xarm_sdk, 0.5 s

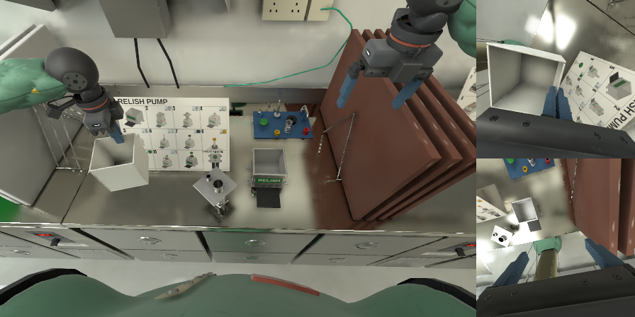R 507 -269 1346, 0 0 -100, 0 -100 0, 110. L 526 353 1187, 0 0 -100, 97 26 0, 2. Base. Camera 134 6 1650, 58 1 -82, 2 -100 0
right.set_servo_cartesian([507.1, -269.2, 1346.1, 180.0, 0.1, 0.0])
right.set_gripper_position(850)
left.set_servo_cartesian([526.2, 352.7, 1187.1, 180.0, 0.1, 104.8])
left.set_gripper_position(18)
base.move(0.0, 0.0, 0.0)

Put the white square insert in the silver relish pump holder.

right.set_servo_cartesian([507.6, -267.9, 1346.2, 180.0, 0.1, 0.1])
left.set_servo_cartesian([526.5, 353.6, 1187.0, 180.1, 0.1, 104.8])
left.set_gripper_position(3)
base.move(-8.1, -114.8, -0.2)
